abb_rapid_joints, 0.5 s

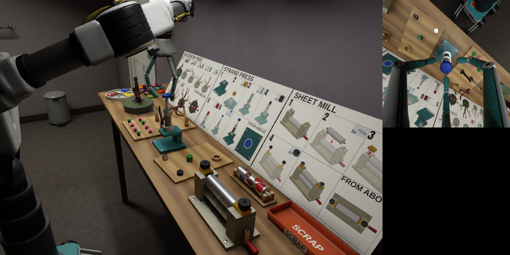R joints 117 19 -100 76 -69 93 133, 565 14 216, 1 0 -100, -22 98 0, 63, tips 0 -38 199, 32 19 199, -33 19 199. Torso joints 300. Base. Camera 305 -928 533, 32 85 -42, 93 -36 0
MoveAbsJ [117.4,18.9,-99.9,76.2,-69.0,92.9,133.3], vmax, fine, tool0;
g_MoveTo 62.9;
Set_thumb [0.0,-37.7,198.9];
Set_index [32.4,18.8,199.3];
Set_middle [-33.1,19.3,199.3];
Set_torso [299.8];
Set_base [0.0,0.0,0.0];

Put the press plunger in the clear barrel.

MoveAbsJ [118.3,19.0,-99.4,75.7,-68.4,94.1,133.0], vmax, fine, tool0;
g_MoveTo 69.2;
Set_thumb [0.0,-40.8,198.9];
Set_index [35.3,20.4,199.2];
Set_middle [-36.0,20.9,199.3];
Set_base [0.0,0.1,0.0];
